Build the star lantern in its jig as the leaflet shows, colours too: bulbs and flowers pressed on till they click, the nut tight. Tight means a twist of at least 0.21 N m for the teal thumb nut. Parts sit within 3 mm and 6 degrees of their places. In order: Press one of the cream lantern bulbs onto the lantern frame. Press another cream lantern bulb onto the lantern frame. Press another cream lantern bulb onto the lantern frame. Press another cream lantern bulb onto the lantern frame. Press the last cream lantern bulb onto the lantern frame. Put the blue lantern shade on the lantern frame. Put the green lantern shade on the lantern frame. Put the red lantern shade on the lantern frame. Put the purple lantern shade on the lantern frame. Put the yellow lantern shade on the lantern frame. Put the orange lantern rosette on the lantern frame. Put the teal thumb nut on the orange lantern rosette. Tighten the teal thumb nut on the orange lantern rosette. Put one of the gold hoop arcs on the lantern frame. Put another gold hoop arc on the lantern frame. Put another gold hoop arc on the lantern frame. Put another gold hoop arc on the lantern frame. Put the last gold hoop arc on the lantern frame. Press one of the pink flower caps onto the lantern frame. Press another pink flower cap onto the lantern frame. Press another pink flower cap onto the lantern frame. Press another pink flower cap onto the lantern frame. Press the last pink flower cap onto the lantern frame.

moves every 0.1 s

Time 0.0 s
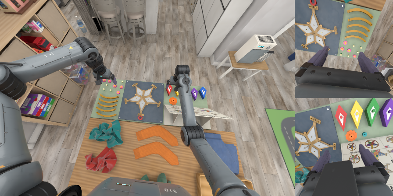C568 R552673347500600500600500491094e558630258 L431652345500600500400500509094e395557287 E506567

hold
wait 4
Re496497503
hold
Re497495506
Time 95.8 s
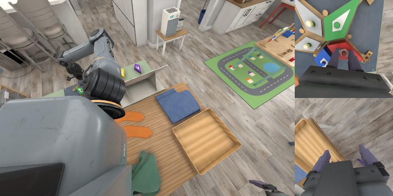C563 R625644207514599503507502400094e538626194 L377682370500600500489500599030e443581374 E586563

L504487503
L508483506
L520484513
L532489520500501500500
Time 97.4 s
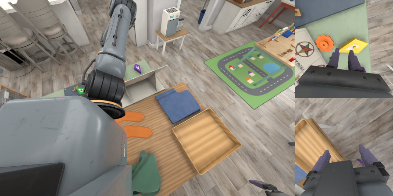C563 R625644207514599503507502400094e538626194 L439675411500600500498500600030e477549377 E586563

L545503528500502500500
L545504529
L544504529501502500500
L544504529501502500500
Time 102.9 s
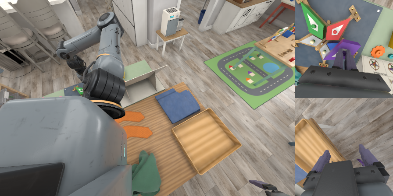C563 R625644207514599503507502400094e538626194 L392664366500600500584500554011e456569379 E586563

L457500465500514500500
L457500465500514500500
L459501466500514500500e458521484
L462501469500513500500e459509483
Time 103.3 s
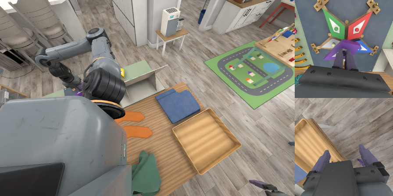C563 R625644207514599503507502400094e538626194 L372665348501600500595499532011e438581373 E586563

R500500500 L470502477500509501500e469504486
L482506486500505501500e482503491
L494510494500503500500e490501495
L498511498e497501498
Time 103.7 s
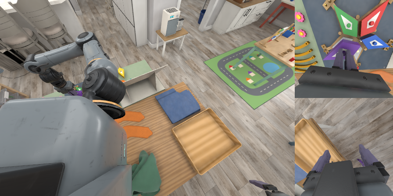C563 R625643207514599503507502400094e538626194 L363667341500600500598500522011e428582368 E586563

L500512500e498501499
L500513500
L500512500
L501512500
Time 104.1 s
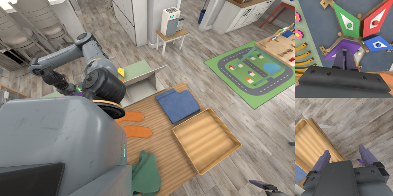C563 R625643207514599503507502400094e538626194 L363672341500600500598500522011e427583367 E586563

L500512500
L500512500
L500510500
L500506500
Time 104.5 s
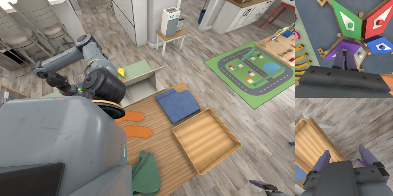C563 R625643207514599503507502400094e538626194 L363677341500600500598500522011e426584367 E586563

hold
hold
L500500500
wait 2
L500501500
L500503500
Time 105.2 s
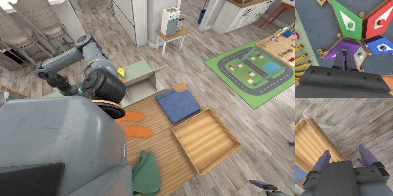C563 R625643207514599503507502400094e538626194 L363678341500600500598500522011e426585367 E586563

L500505500500501500500
L500506500
L500506500
L500506500
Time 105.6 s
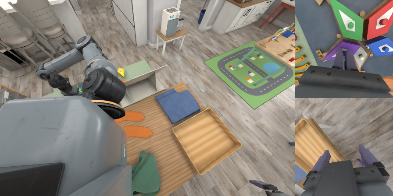C563 R625643207514599503507502400094e538626194 L363681341500600500598500521011e426586366 E586563

L500505500
L500504500
L500502500
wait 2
L500501500500500500518
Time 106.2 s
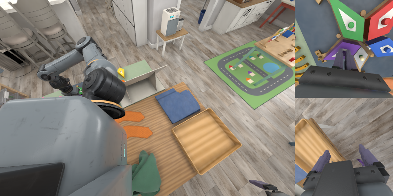C563 R625643207514599503507502400094e538626194 L363682341500600500598500521011e426586366 E586563

hold
hold
hold
hold
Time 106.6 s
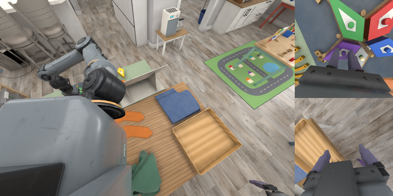C563 R625643207514599503507502400094e538626194 L363682341500600500598500521029e426586366 E586563

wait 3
L500498500
L500496501
L500492501
L503485504
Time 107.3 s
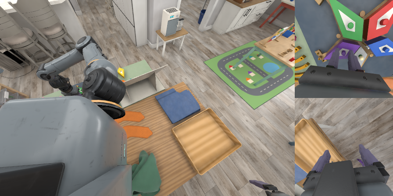C563 R625643207514599503507502400094e538626194 L363681341500600500598500521029e426586366 E586563

L509481509
L519483521
L529488530
L535494536
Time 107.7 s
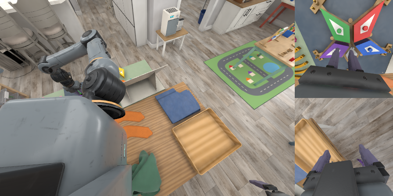C563 R625643207514599503507502400094e538626194 L371673350500600500598500521029e435580372 E586563

L537499538
L537500540
L537500540
L537500540
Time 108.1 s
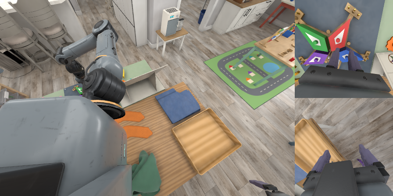C563 R625643207514599503507502400094e538626194 L387673367500600500598500521029e452573378 E586563

L537500539500499500500
L536500539
L536501539
L537503540
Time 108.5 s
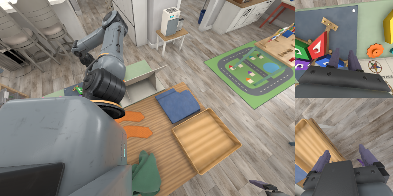C563 R625643207514599503507502400094e538626194 L403673385501600500598499522029e465565379 E586563

L537504540
L537505539
L537505539
L537505540
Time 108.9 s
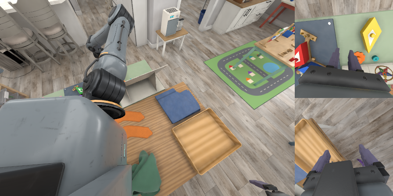C563 R625643207514599503507502400094e538626194 L417675400501600500598500522029e472560379 E586563

L536505539
L534506535
L529505530501499500500
L518503520
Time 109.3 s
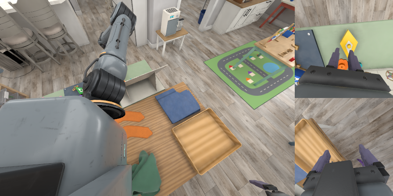C563 R625643207514599503507502400094e538626194 L433678418500600500597500523029e475559379 E586563

L509501510
hold
hold
hold
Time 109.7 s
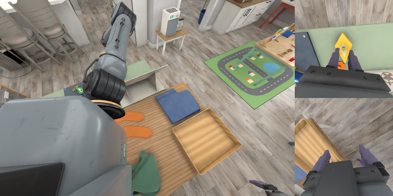C563 R625643207514599503507502400094e538626194 L435678421500600500597499523029e475559379 E586563

L499506500
L499512500
L500516499
L500516499
